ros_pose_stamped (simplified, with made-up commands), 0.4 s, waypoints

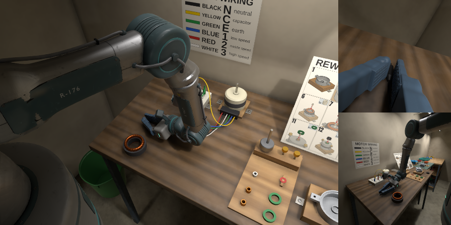R 534 142 838, -3 94 -35, 100 5 6, 9. Camera 126 -402 1557, 48 50 -72, 65 -75 -8
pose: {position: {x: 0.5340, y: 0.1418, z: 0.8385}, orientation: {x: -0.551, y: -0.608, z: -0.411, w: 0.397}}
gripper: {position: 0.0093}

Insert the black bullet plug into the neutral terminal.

pose: {position: {x: 0.5954, y: 0.1431, z: 0.9086}, orientation: {x: -0.614, y: -0.689, z: -0.288, w: 0.256}}
gripper: {position: 0.0000}
